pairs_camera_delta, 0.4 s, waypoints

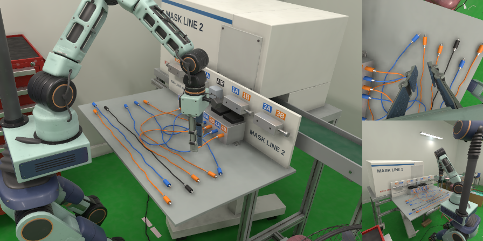R 51 74 1123, 4 89 45, -41 43 -80, 30. Base. Camera 696, 5 -88 -48

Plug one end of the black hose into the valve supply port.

position x=-23 y=+63 z=-82 rotation rx=-1.3 ry=+22.6 rz=+12.7 | base forward=+0 left=+0 turn_left=+0.0
